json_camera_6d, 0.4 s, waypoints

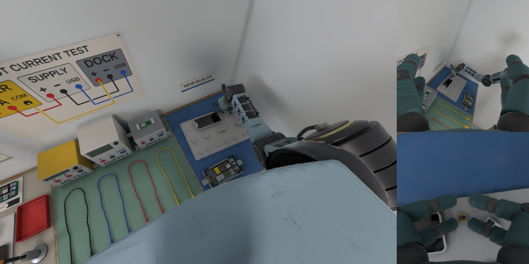R 137 -140 880, -10 15 98, 96 -25 14, 13, tips 19 -14 109, 19 15 109, -19 14 109, -19 -14 109. L -452 -65 114, 73 -56 40, 65 37 -67, 112, tips 19 66 131, 19 -66 131, -19 -66 131, -19 66 131. Base. Head -28 60. Camera 719, 0 -50 -87
{"right": {"position": [0.137, -0.140, 0.880], "rotation": [-0.263, -0.958, 0.116, 0.959, -0.247, 0.135], "gripper": 0.013, "thumb": [0.019, -0.014, 0.109], "index": [0.019, 0.015, 0.109], "middle": [-0.019, 0.014, 0.109], "ring": [-0.019, -0.014, 0.109]}, "left": {"position": [-0.452, -0.065, 0.114], "rotation": [-0.226, -0.746, -0.627, 0.648, 0.365, -0.668], "gripper": 0.112, "thumb": [0.019, 0.066, 0.131], "index": [0.019, -0.066, 0.131], "middle": [-0.019, -0.066, 0.131], "ring": [-0.019, 0.066, 0.131]}, "base": [0.000, 0.000, 0.000], "head": [-0.497, 1.049]}

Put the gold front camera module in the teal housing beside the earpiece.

{"right": {"position": [0.137, -0.131, 0.895], "rotation": [-0.263, -0.958, 0.116, 0.959, -0.247, 0.135], "gripper": 0.013, "thumb": [0.019, -0.014, 0.109], "index": [0.019, 0.014, 0.109], "middle": [-0.019, 0.015, 0.109], "ring": [-0.019, -0.014, 0.109]}, "left": {"position": [-0.452, -0.065, 0.114], "rotation": [-0.225, -0.745, -0.628, 0.648, 0.366, -0.667], "gripper": 0.112, "thumb": [0.019, 0.066, 0.131], "index": [0.019, -0.066, 0.131], "middle": [-0.019, -0.066, 0.131], "ring": [-0.019, 0.066, 0.131]}, "base": [0.000, 0.000, 0.000], "head": [-0.496, 1.049]}
